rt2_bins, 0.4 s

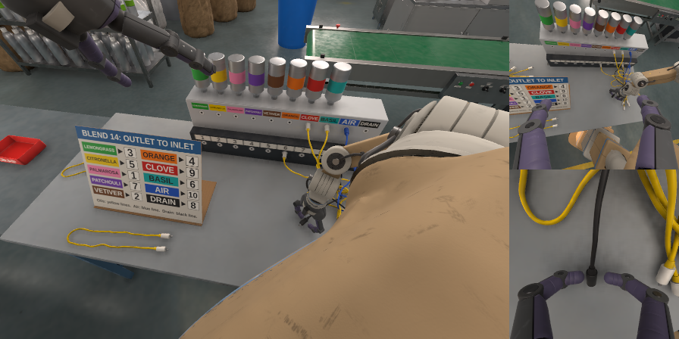R 155 -397 10, 1 4 -100, -98 19 0, 26, tips 0 -21 130, 0 21 131. L 365 -166 555, 11 -57 -82, -83 -51 25, 126, tips 0 75 146, 0 -74 147. Base. Head -45 52. Camera 67 -57 705, 43 -43 -79, -71 -71 0

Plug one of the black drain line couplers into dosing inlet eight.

0 128 128 125 128 128 128 202 128 128 128 128 128 128 128 128 128 128 128 128 0 128 128 128 128 128 128 128 128 128 128 128
